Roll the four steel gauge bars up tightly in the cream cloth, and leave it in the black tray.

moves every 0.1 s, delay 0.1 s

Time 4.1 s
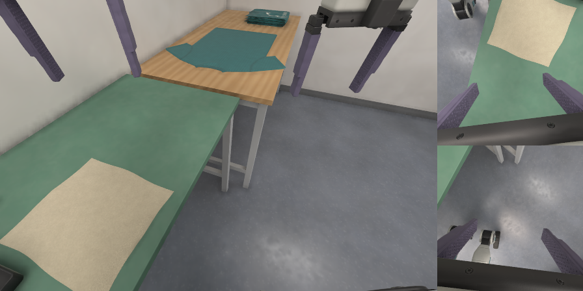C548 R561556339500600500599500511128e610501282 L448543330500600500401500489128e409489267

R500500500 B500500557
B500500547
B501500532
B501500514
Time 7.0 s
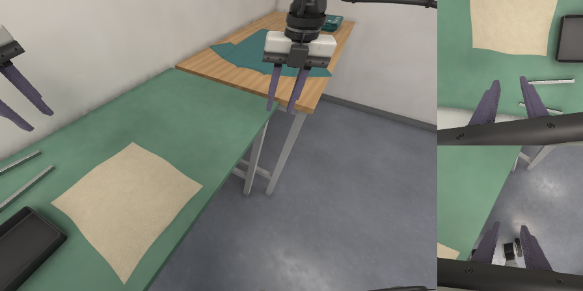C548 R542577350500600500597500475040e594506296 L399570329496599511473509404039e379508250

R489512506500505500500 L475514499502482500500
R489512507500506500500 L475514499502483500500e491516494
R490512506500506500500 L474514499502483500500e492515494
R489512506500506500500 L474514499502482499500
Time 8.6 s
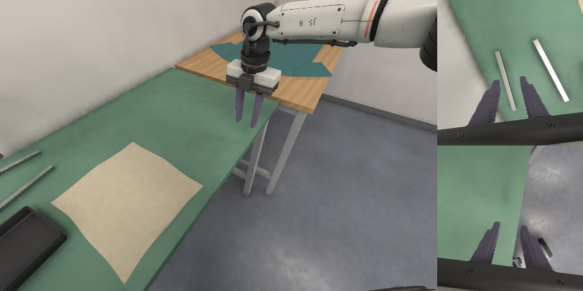C548 R524597360500600500583500444040e573516305 L353595327486598511573518434039e372524245

L495502500501497500500
hold
hold
hold
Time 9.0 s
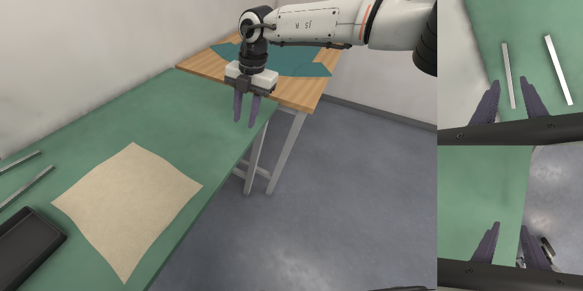C548 R523597361500600500582500443040e573516306 L351596327485598512577519439039e372524245

hold
L496511499500501500484
L492523499
L489530500
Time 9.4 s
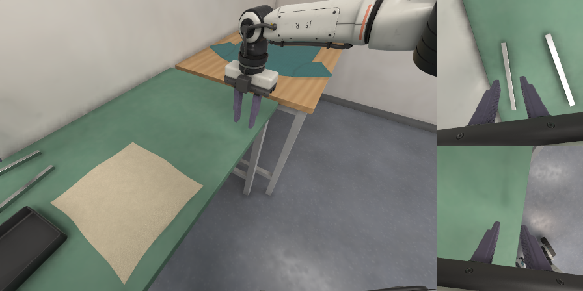C548 R523597361500600500582501443040e573516306 L350600327485598512576519438039e372525245

L490531501
L492527501
L495520501
L498511501
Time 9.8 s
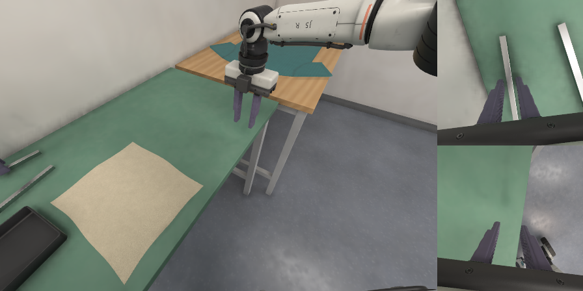C548 R523597361500600500582500443040e573516305 L346613327485598512576519438023e373530248

L499503500500501500476
hold
L500502501
hold
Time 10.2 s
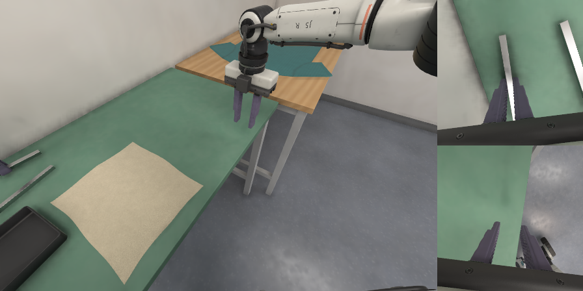C548 R523597361500600500582501443040e573516306 L346614327486598512576519437011e373530248

hold
hold
R500500501 L502489499
L506476496500499500500
L515468490499497499500
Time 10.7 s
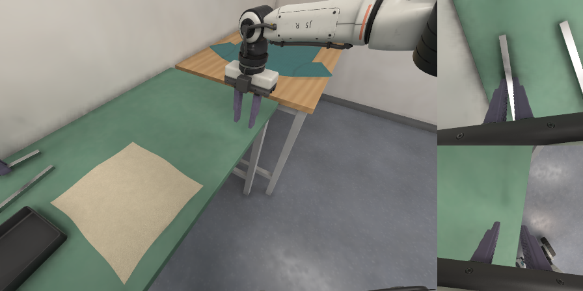C548 R524597361500600500582500443040e573516305 L347611327486598512576519438011e372529246

R500499499 L524470484498495497500
R500499500 L533482479497492495500
L541495475496489494500
R500499500 L544500474496489493500
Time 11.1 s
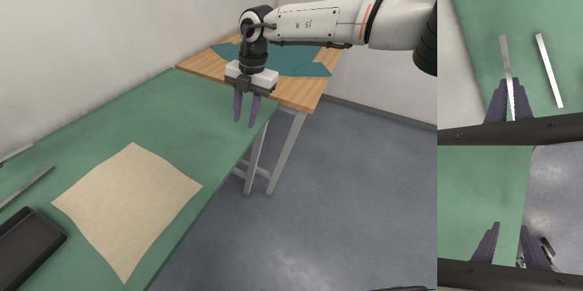C548 R524597361500600500582500443040e573516305 L358601319489599508582513445011e370527238

L544500475496489493500
R500499500 L538501477496490493500
L530500482496492494500
L517500490
